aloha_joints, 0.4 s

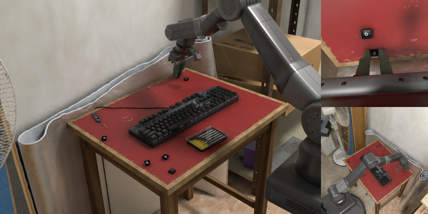R joints 9 62 48 3 52 -7, 787 -172 23, 30 -1 -95, 6 100 1, 17. Torso joints 323. Base. Camera -246 918 710, 63 -60 -49, -71 -71 -5
[0.156, 1.079, 0.839, 0.046, 0.915, -0.122, 0.16, 0.323, 0.000, 0.000, 0.000]

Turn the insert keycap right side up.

[0.207, 0.969, 0.981, 0.162, 0.918, -0.514, 0.14, 0.323, 0.000, 0.000, 0.000]
